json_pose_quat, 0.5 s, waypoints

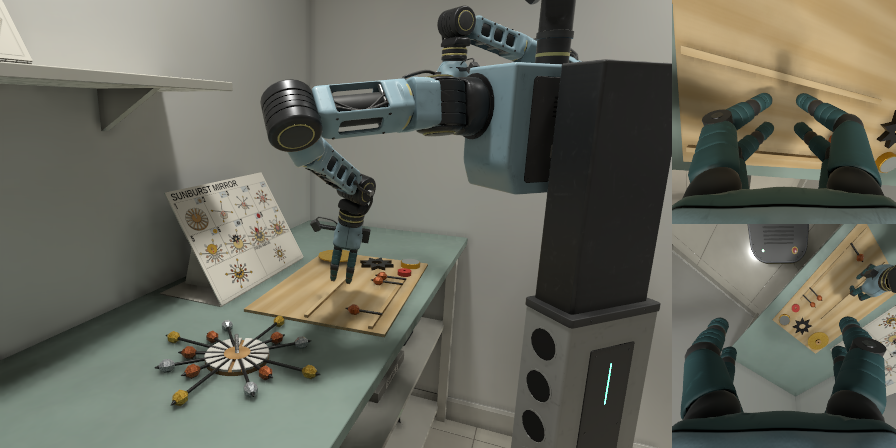R 323 40 443, 0 0 -100, 0 100 0, 112, tips 19 -66 131, 19 66 131, -19 66 131, -19 -66 131. L 310 328 78, 21 6 -98, 88 -46 16, 24, tips 19 20 131, 19 -20 131, -19 -20 131, -19 20 131. Base. Camera -693 732 464, 91 -35 -24, -36 -93 1
{"right": {"position": [0.323, 0.040, 0.443], "rotation": [0.000, 0.000, -1.000, 0.001], "gripper": 0.112, "thumb": [0.019, -0.066, 0.131], "index": [0.019, 0.066, 0.131], "middle": [-0.019, 0.066, 0.131], "ring": [-0.019, -0.066, 0.131]}, "left": {"position": [0.310, 0.328, 0.078], "rotation": [0.031, 0.847, 0.520, 0.104], "gripper": 0.024, "thumb": [0.019, 0.020, 0.131], "index": [0.019, -0.020, 0.131], "middle": [-0.019, -0.020, 0.131], "ring": [-0.019, 0.020, 0.131]}, "base": [0.000, 0.000, 0.000]}

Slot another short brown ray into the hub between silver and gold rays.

{"right": {"position": [0.322, 0.040, 0.443], "rotation": [0.001, 0.000, -1.000, 0.000]}, "left": {"position": [0.373, 0.219, 0.068], "rotation": [0.063, 0.901, 0.413, 0.118], "thumb": [0.019, 0.020, 0.132], "middle": [-0.019, -0.020, 0.132], "ring": [-0.019, 0.020, 0.132]}}
